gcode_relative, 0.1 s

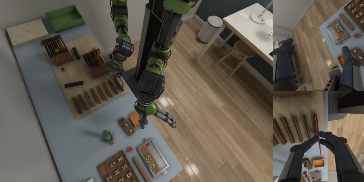R 305 129 137, -8 0 -100, -100 2 8, 0, tips 0 -7 145, 12 8 147, -12 9 146. L 336 536 319, -18 68 -71, 67 -45 -59, 126, tips 0 75 145, 12 -74 147, -12 -74 147. Base. Camera 521 545 917, -30 -30 -91, -83 55 9

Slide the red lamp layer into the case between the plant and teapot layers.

T1 G91 G1 X1.3 Y-3.8 Z22.2
